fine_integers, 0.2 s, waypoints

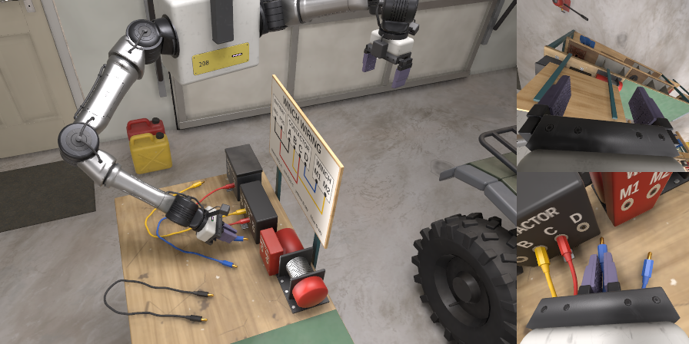R 516 -205 50, 38 67 -64, 87 -49 0, 8. L 579 225 508, 3 -2 -100, 100 5 3, 94. Base. Camera 1232 -548 1026, -63 39 -67, 51 86 1
51579,-20506,5002,-21696,-12626,-10165,793,57889,22460,50791,21446,22443,27,9400,0,0,0

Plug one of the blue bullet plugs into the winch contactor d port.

51326,-20388,5890,-20244,-14017,-9636,16,57821,22471,50735,21448,22451,16,9400,3,5,1
